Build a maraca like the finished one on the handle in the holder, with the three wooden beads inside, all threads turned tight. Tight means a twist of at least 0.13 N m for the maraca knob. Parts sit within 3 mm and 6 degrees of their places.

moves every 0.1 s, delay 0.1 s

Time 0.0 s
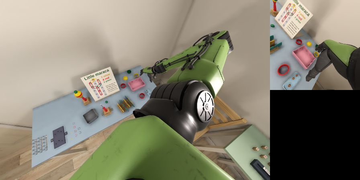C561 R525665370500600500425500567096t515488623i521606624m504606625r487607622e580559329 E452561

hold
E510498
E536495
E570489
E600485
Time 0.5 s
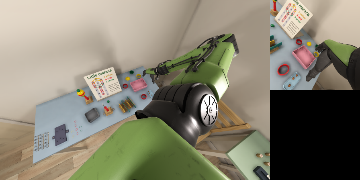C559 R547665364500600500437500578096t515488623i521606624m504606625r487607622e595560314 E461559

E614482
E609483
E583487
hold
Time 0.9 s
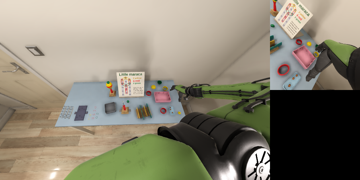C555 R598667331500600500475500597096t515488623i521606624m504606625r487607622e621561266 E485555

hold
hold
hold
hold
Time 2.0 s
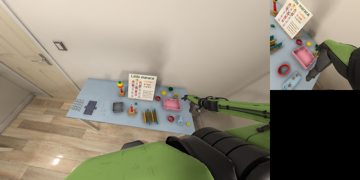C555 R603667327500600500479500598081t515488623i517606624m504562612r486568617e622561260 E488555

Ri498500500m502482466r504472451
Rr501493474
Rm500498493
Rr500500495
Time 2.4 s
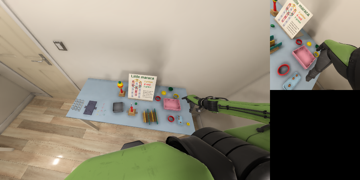C555 R603667327500600500479500598072t515488623i515605624m506544576r490539570e622561260 E488555

R502502499501503501500t500507501i500493501
R507506498504508502500t500512501i500489501
R506506503508511503500t500513501i500487501
R496500516513509503500t500511497i500487491
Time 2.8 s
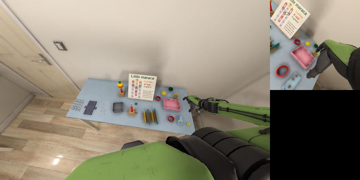C555 R605668327498600505489494599055t515499624i515594625m506543575r490540566e623567253 E488555

R490496525515507503500t500511491i500487486
R495501524513508506500t501513483i501489484
R506512514509510509500i501490491
R516524500505512511500t500509491i500496496
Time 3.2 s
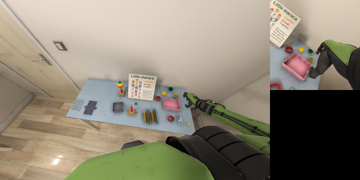C555 R604670336490596524504476597029t517515608i516576608m506543575r490540566e619585244 E488555

R523531488502513511500t500504497i500497499
R525534479499514512500t500503499
R524534473498514512500i501497499m500500499
R522534468497514512500i500499500
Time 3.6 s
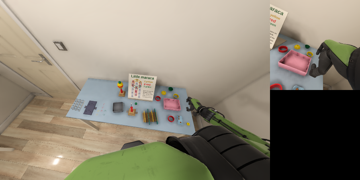C555 R612683329480594526524479595024t516519607i517574607m506543575r490540566e612596238 E488555

R521534464496513511500t500501500i500498500
R520533461496513510500i500500501
R518530460496512510500
R514525462496511509500i500501500
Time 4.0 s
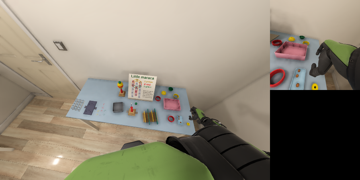C555 R620696313470592527544489589023t516520607i517573608m506543574r490540566e608602232 E488555

R511521465496510507500
R509518469497508506500
R507514473497507505500
R505511478498506504500
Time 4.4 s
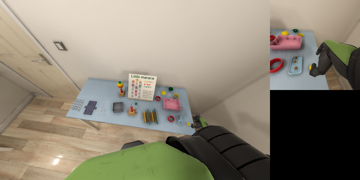C555 R624704299464590526557498582023t516520607i517573608m506543574r490540566e605606228 E488555

R504507485499504503500
R502504492
hold
hold
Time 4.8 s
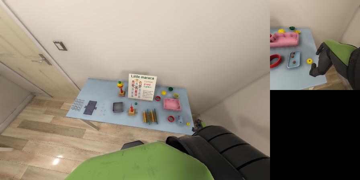C555 R625706296463589527559500581023t516520607i517573608m506543574r490540566e603607227 E488555

hold
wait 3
R496505506499504500500
R491512512499507500500
R490518515500509500500
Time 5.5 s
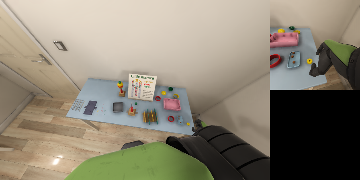C555 R624707297464589528562500579023t516520607i517573608m506543574r490540566e602609228 E488555

R492520513500509500500
R495520508500507500500
R497518504500506500500
R499515501500504500500
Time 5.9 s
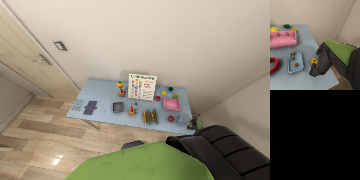C555 R621715301467589532570500572023t516520607i517573608m506543574r490540566e595617233 E488555

R500511500500503499500t500504500i500496500
R500506500t501505500i501495500
R500503500i500495500
Ri501495500
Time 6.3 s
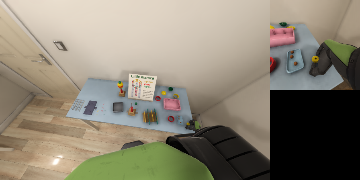C555 R622719302469589533572500569018t518523606i517569607m506543574r490540566e593619235 E488555

Ri500495500
Rt499502500
Rt499503500i500496500
Rt499504500i500496500
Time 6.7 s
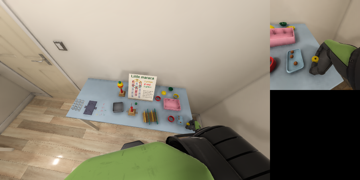C555 R622719302469589533572500569014t518525606i518565607m506543574r490540566e593619236 E488555

Rt499501500i500499500
Rt499503499i500497499m500500499r500500499
Rt499506498i501494497m500500497r500500497
Rt499507498i501493497
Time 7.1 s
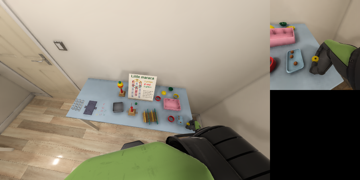C555 R622719302469589533572500569012t518527606i518564607m506543572r490540565e592619236 E488555

Rt499507498i501492497m500500497r500500497
Rm500500497r500500497
R499500499m500500497
R499490500500497500500m501500497r500501497
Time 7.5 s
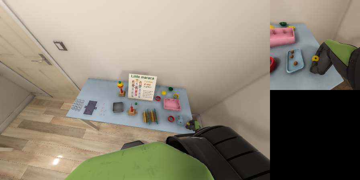C555 R621718302468589532572500569011t518528606i518564607m506543568r490540561e593619235 E488555

R497477501500493500500
R490466504500489500500t500506497m500500497r500501497
R481462505500486500500i501493498m500500497r500501497
R475461506500484500500t501506497i502492498
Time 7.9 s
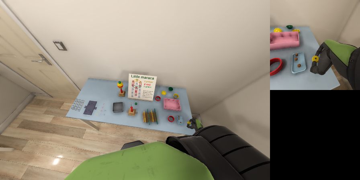C555 R616705304464589526560500580011t517528607i518564607m507543564r490542557e602609228 E488555

R472462507500482500500m500501498r500501498
R472465507500482501500i501492497r500501499
R473467506500482501500m500502499
R474469505500482501500
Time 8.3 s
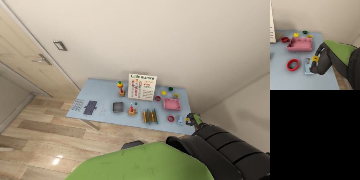C555 R604691306458589516538500593012t518528607i518564608m507545563r490543556e612595227 E488555

R474471505500482501500
R475473505500482500500
R476475506500482500500
R476476505500482500500t500505497i501493498
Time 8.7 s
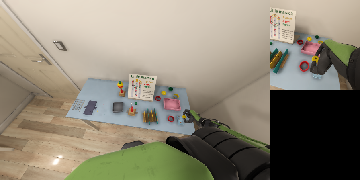C555 R595681307456590507516500599012t518528607i518564608m507545563r490543556e619583234 E488555

R475477505500482501500i501494498
R474478505500482501500t500502498i501497499
R473479505500483500500m500499501r500500501
R472481505500486500500t499502498m500499502
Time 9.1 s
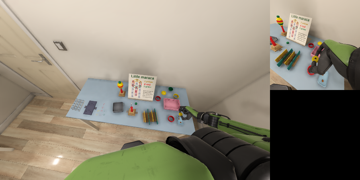C555 R585672309455589495490500600012t519528607i518565608m507545563r490543556e622573244 E488555

R473483504500490500500i500495498r500499502
R483490502
R494496500
R499500500500500501500
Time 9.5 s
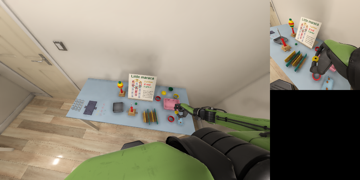C555 R577668310456589491482501598012t518528607i517565608m507544565r490542558e623569249 E488555

R500500500
hold
B500500501
B500500511
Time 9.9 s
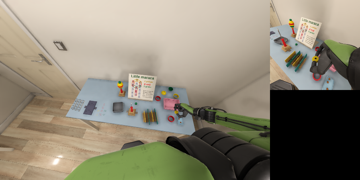C555 R577667310455589491481500598012t518528607i517565608m507544565r490542558e623569249 E488555

B500500529
R500499500 B500500547
R499499501 B500500554
B500500550
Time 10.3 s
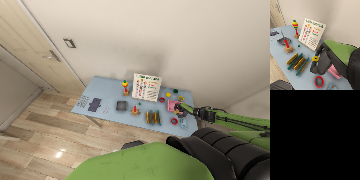C555 R577668310455589491481500598012t518528607i517565608m507544565r490542558e623569246 E488555

R499500500 B500500536
hold
R501500498
hold
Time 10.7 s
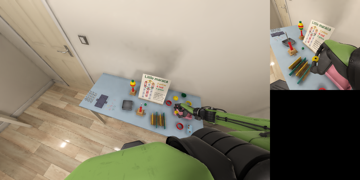C555 R577668310456589491481500598012t518528607i517565608m507544565r490542558e623569249 E488555

hold
hold
hold
hold
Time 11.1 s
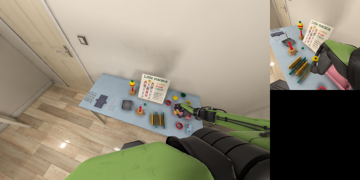C555 R577668310456589491482500598012t518528607i517565608m507544565r490542558e623569249 E488555

hold
R488499500500505500500
R476498500500510500500
R472498499500515500500
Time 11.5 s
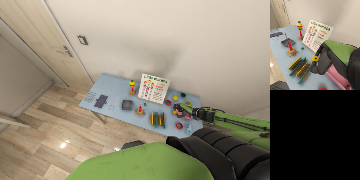C555 R571667310455589495491500600012t518528607i517565608m507544565r490542558e622571246 E488555

R476499498500517500500
R481499499500518500500
R484499499500519500500
R485499500500519500500
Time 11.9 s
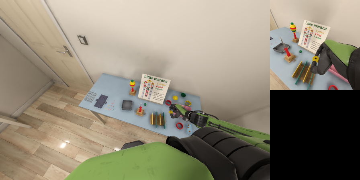C555 R564667310455589506514500599012t518528607i517565608m507544565r490542558e619581236 E488555

R483499500500518500500
R479499501501518500500m500500501
R474498502501517500500
R467496505500514500500
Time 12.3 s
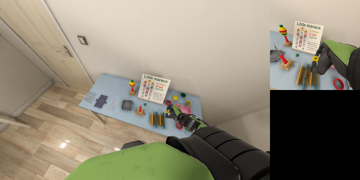C555 R554666311458589519541500591012t518528607i517565608m507544565r490542558e607600222 E488555

R461494509500510500500
R456493515
R454492519
R455493521499498500500
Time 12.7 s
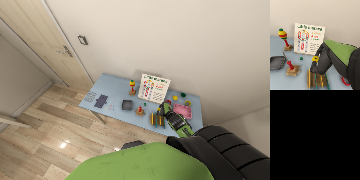C555 R539663317460589522547500588012t518528607i517565608m507544565r490542558e579624217 E488555

R459494521499496500500
R464497518500494500500
R470501515500494500500
R476503510500495500500
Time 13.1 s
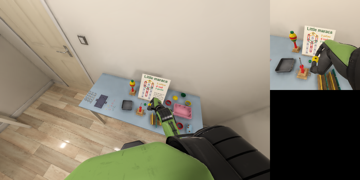C555 R523662325459589518540500592012t518528607i517565608m507544565r490542558e556634223 E488555

R482504507500496500500
R489503504
R495501502
hold
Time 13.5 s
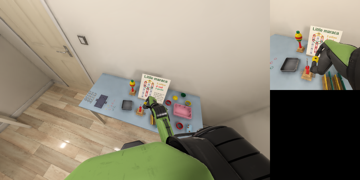C555 R519663327458589517538500593012t518528607i517565608m507544565r490542558e550635225 E488555

R499500499500500500500
hold
hold
R500500500
hold
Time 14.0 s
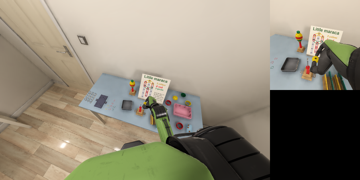C555 R519663327458589517537500593012t518528607i517565608m507544565r490542558e549635225 E488555

hold
R497500502500499500500
R493500504
R489500506500498500500
R486500507501497500500
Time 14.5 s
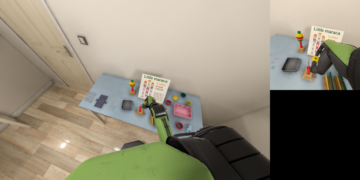C555 R516663328457589516535500594012t518528607i517565608m507544565r490542558e546636227 E488555

R486502507501497500500
R487504506500497500500
R492504504
R495505502
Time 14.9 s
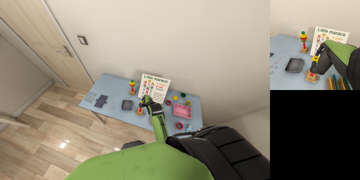C555 R512665330457589514532500595012t518528607i517565608m507544565r490542558e541636229 E488555

R498505501
R499504500500500500500
R500504500
R500504500
